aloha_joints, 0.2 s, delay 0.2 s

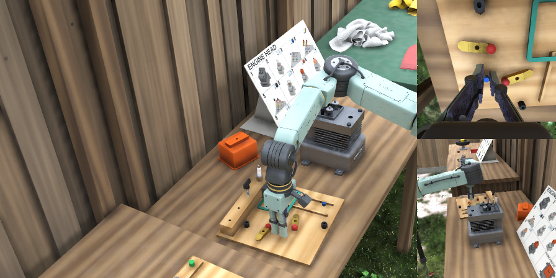R joints -8 103 -94 112 -80 82 -85, 432 414 45, 0 0 -100, 40 -92 0, 10. Torso joints 619. Base. Camera -440 1065 1088, 73 -39 -56, -53 -84 -11
[-0.135, 1.791, -1.634, 1.950, -1.393, 1.433, -1.484, 0.08, 0.619, 0.000, 0.000, 0.000]

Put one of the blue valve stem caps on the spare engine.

[0.033, 1.882, -1.461, 1.998, -1.247, 1.540, -1.572, 0.00, 0.619, 0.000, 0.000, 0.000]
